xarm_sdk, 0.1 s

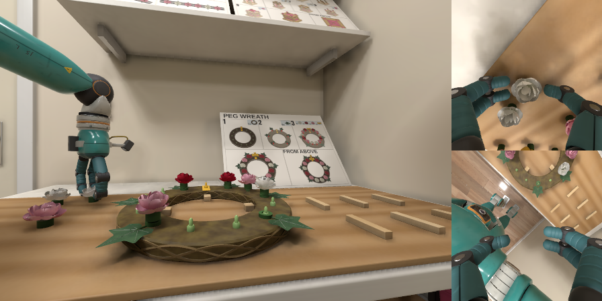R 300 -143 1169, -1 1 -100, 70 -71 -1, 49, tips 0 -33 130, 12 32 131, -12 32 131. L 603 212 878, 0 0 -100, -75 -66 0, 49, tips 0 34 130, 12 -32 131, -12 -32 131. Base. Head -9 0. Camera 184 -15 981, 99 -16 0, -16 -99 0
right.set_servo_cartesian([299.8, -143.1, 1168.6, -179.4, 0.2, 44.8])
right.set_gripper_position(327)
right.move_thumb(0.0, -33.4, 130.0)
right.move_index(11.5, 32.2, 131.2)
right.move_middle(-11.5, 32.2, 131.4)
left.set_servo_cartesian([602.5, 212.4, 878.0, 180.0, 0.3, -48.9])
left.set_gripper_position(331)
left.move_thumb(0.0, 33.9, 130.0)
left.move_index(11.5, -32.1, 131.4)
left.move_middle(-11.5, -32.4, 130.8)
base.move(0.0, 0.0, 0.0)
head.move(-9.4, 0.0)

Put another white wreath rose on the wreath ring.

right.set_servo_cartesian([299.7, -143.1, 1168.6, -179.4, 0.2, 44.8])
right.set_gripper_position(331)
right.move_thumb(0.0, -33.6, 129.8)
right.move_index(11.5, 32.4, 131.2)
right.move_middle(-11.5, 32.9, 131.5)
left.set_servo_cartesian([602.6, 212.4, 867.0, 180.0, 0.2, -49.0])
left.set_gripper_position(334)
left.move_thumb(0.0, 33.9, 129.9)
left.move_index(11.5, -32.3, 131.1)
left.move_middle(-11.5, -32.5, 130.7)
base.move(0.0, 0.1, 0.0)
